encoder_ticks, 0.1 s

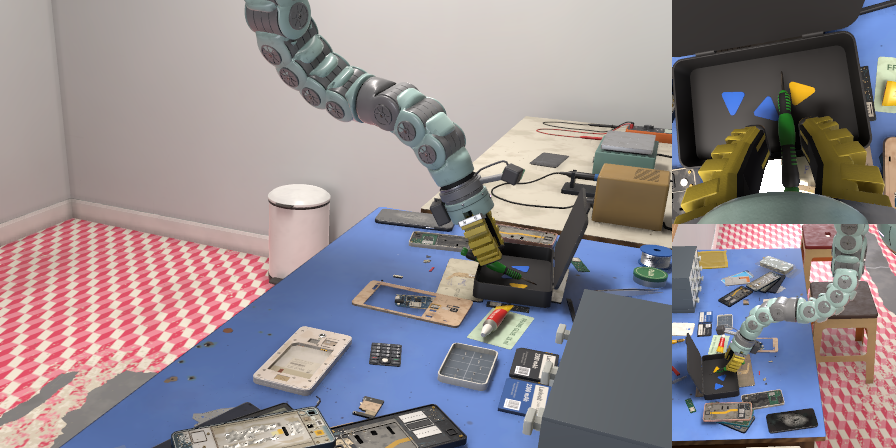R joints 16 -1 -16 22 -19 -20 152, 609 44 53, 49 8 -87, 15 -99 -1, 28. Torso joints 723. Camera 824 -1044 472, -38 86 -33, 91 41 3
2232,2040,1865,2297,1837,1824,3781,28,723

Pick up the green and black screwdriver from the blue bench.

2222,2004,1911,2304,2073,1898,3657,26,723
